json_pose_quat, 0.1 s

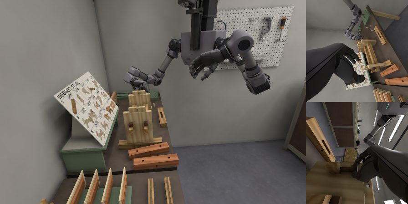R 495 -156 991, 51 66 -55, -66 71 24, 5, tips 15 33 124, 22 61 125, 5 45 63, -12 43 55, -28 41 51. L 524 277 1204, 67 -25 -70, 35 94 0, 46, tips 15 -16 124, 23 -77 125, 5 -77 125, -14 -78 122, -35 -78 109. Base. Camera 1208 657 1416, -64 -66 -40, -70 71 -5
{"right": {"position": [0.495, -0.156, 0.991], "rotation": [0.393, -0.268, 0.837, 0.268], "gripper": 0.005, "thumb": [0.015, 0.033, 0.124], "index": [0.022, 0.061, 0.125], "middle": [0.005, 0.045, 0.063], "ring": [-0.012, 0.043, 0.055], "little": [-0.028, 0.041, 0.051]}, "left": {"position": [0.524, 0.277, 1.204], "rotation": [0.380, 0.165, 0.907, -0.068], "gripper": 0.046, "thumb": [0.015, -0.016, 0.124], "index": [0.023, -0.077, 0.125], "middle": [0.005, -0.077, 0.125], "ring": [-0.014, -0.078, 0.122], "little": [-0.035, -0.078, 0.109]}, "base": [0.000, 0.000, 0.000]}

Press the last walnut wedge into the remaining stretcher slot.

{"right": {"position": [0.495, -0.155, 0.986], "rotation": [0.393, -0.268, 0.838, 0.268], "gripper": 0.000, "thumb": [0.019, 0.053, 0.117], "index": [0.020, 0.041, 0.117]}, "left": {"position": [0.525, 0.277, 1.204], "middle": [0.005, -0.078, 0.125], "ring": [-0.013, -0.078, 0.122], "little": [-0.034, -0.077, 0.110]}}
